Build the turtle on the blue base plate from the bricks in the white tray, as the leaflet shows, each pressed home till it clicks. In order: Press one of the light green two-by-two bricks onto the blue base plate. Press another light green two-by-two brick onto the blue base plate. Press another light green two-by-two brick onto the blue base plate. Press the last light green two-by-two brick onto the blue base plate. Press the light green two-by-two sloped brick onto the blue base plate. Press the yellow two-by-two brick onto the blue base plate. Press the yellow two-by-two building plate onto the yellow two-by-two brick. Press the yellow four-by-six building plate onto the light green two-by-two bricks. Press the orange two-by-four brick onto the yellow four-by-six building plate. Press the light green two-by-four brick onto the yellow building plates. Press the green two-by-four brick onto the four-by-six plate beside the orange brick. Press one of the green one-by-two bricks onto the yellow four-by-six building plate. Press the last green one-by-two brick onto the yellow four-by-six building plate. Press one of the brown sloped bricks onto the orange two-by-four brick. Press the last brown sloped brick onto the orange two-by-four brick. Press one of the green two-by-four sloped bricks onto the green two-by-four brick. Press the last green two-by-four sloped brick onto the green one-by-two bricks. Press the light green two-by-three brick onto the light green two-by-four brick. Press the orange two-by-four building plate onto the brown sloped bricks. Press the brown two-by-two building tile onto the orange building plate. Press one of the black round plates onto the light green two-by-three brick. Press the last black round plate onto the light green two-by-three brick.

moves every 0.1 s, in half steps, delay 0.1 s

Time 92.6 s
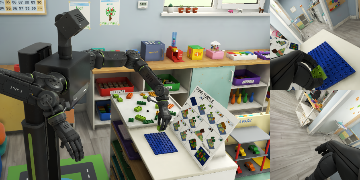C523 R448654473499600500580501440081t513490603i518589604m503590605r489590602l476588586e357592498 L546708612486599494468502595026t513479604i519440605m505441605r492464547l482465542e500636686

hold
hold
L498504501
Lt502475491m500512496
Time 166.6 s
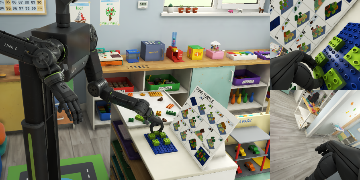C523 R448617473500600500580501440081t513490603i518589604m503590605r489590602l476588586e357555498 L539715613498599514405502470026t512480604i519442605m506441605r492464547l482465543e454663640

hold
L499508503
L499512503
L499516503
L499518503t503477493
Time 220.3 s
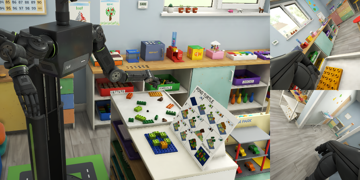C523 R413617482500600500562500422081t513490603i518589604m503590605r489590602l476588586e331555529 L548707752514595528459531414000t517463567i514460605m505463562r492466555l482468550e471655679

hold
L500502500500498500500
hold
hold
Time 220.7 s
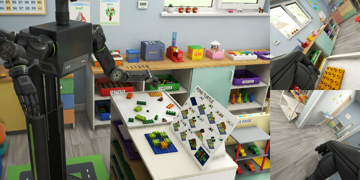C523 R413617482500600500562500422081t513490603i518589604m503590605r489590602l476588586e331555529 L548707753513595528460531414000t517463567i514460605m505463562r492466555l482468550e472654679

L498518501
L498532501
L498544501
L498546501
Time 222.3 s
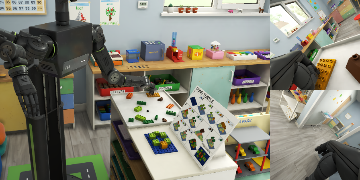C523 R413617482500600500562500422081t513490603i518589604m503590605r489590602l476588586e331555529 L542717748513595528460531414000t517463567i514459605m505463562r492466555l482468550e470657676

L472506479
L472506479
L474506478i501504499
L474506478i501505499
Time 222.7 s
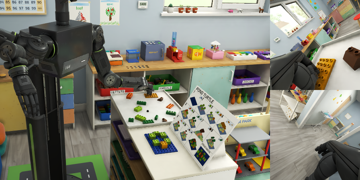C523 R413617482500600500562500422081t513490603i518589604m503590605r489590602l476588586e331555529 L537717744513595528460531414000t517463567i514457605m505463562r492466555l482468550e464660672

L474506478
L472506479i500502499
L472506479i500503499e462510487
L475506480
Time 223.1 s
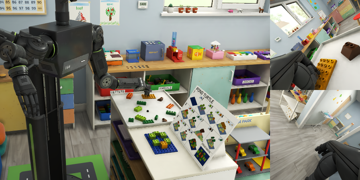C523 R413617482500600500562500422081t513490603i518589604m503590605r489590602l476588586e331555529 L534717741513595528460531414000t517463567i515461604m505463562r492466555l482468550e458662669

L481504486
hold
L497502497i500500499
L500496500
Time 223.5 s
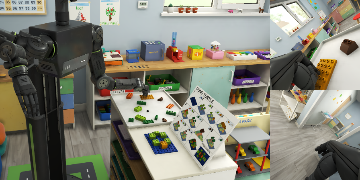C523 R413617482500600500562500422081t513490603i518589604m503590605r489590602l476588586e331555529 L530717738513595528460531414000t517463567i515462604m505463562r492466555l482468550e454663667

L500482500
L500468500i499497501
L500456500
L500452500
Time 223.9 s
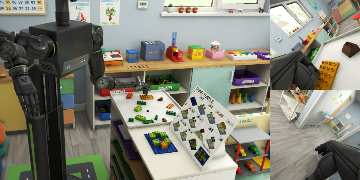C523 R413617482500600500562500422081t513490603i518589604m503590605r489590602l476588586e331555529 L530713738513595528460531414000t517463567i515462604m505463562r492466555l482468550e453663667

L500464500
hold
Li500499500
hold
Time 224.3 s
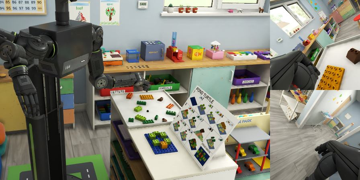C523 R413617482500600500562500422081t513490603i518589604m503590605r489590602l476588586e331555529 L530707738513595528460531414000t517463567i515461604m505463562r492466555l482468550e451663667

hold
Lt500500502i499495502m500500501
Lt500501513i499483504m500500510
Lt498514531i499468504m499489529
Lt496538534i503459500m499463539
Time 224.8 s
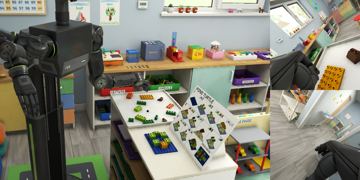C523 R413617482500600500562500422081t513490603i518589604m503590605r489590602l476588586e331555529 L530707738513595528460531414000t517463575i514452607m505464569r492466555l482468550e451663667

Lt496545522i505468498m500451531
Li505478496m501460514
Lt499516498i504489497m502478501
Lm501492499l501499500
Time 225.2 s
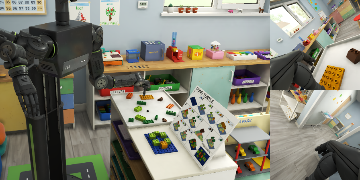C523 R413617482500600500562500422081t513490603i518589604m503590605r489590602l476588586e331555529 L530707738513595528460531414080t513507604i519414605m505416606r492466555l482468550e451663667

Li501498499
hold
L500502500498496501500t500493501i500503500m500505500
L501500502493482503500i500503500
L501500502487470505500m500505500
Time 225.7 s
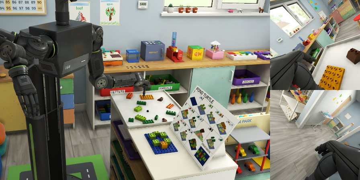C523 R413617482500600500562500422081t513490603i518589604m503590605r489590602l476588586e331555529 L530707738513595528460531414081t513509603i520416606m505412605r492466555l482467550e451663667

L501500502481462506500m500504500
L502500499481460506500i500497498
L501498502481458506500i500497498
L501498502480458504500t500496501i500494498m500502500
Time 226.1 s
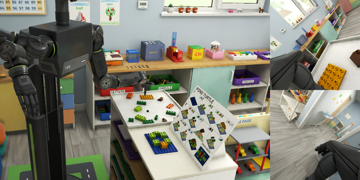C523 R413617482500600500562500422081t513490603i518589604m503590605r489590602l476588586e331555529 L530707738507597522474523406071t513503604i519421607m505417605r492466555l482467550e459662665

L498498501480458504500t500500501i501497498m500501500
L498496501479458502500t500501500i501498498m500499500
L497496499478460500500m500499500
L496494500482464499500
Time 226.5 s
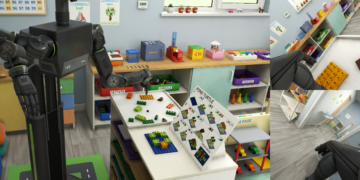C523 R413617482500600500562500422081t513490603i518589604m503590605r489590602l476588586e331555529 L530707738500600510501510400070t513502605i520419607m505419605r492466555l482467550e469660665

L497498499489476500500
hold
hold
hold
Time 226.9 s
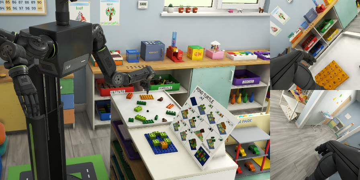C523 R413617482500600500562500422081t513490603i518589604m503590605r489590602l476588586e331555529 L529706738500600502517502401072t513503604i520418605m505418605r492466555l482467550e475658665

L505522502
L510542504497502499500
L510556504
L506554504
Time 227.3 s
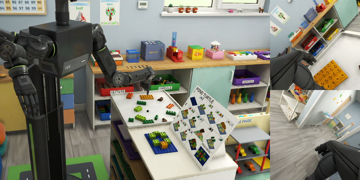C523 R413617482500600500562500422081t513490603i518589604m503590605r489590602l476588586e331555529 L530707738499600502517502402072t513503604i520418605m505418605r492466555l482467550e476657666

L503544501
L500534500
L500524500
L500518500
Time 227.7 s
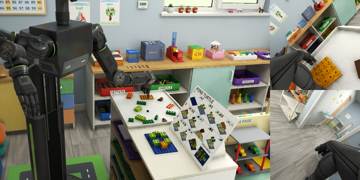C523 R413617482500600500562500422081t513490603i518589604m503590605r489590602l476588586e331555529 L531716738500600501516501401072t513503604i520418605m505418605r492466555l482467550e477656668

hold
hold
hold
Lt500497500i500504500m500503500
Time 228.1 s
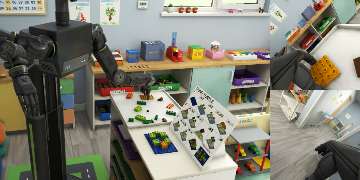C523 R413617482500600500562500422081t513490603i518589604m503590605r489590602l476588586e331555529 L531718738500600501516501401072t513503604i520418605m505418605r492466555l482467550e477656669

Lt500495500i500506500m500505500
L498506501t500495500i500506500
Lt500494500i500506500m500506500
Lt500494500i500506500m500506500
Lt500499500i500501500
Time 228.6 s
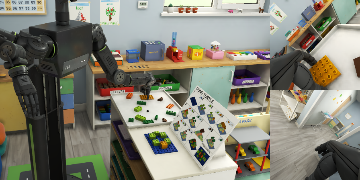C523 R413617482500600500562500422081t513490603i518589604m503590605r489590602l476588586e331555529 L531718738500600501516501401064t513500604i520425605m505422605r492466555l482467550e477656669

Lm500505500
Lm500505500
Lt500496501i500502501m500500501
Lr500500499l500500499
hold
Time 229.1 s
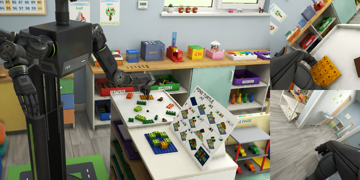C523 R413617482500600500562500422081t513490603i518589604m503590605r489590602l476588586e331555529 L531718738500600501516501401061t513500604i520426605m505426605r492466555l482467550e477656669

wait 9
L501506502
L501502502
L501498502
L501492502
L498482501
L498464501m500501500
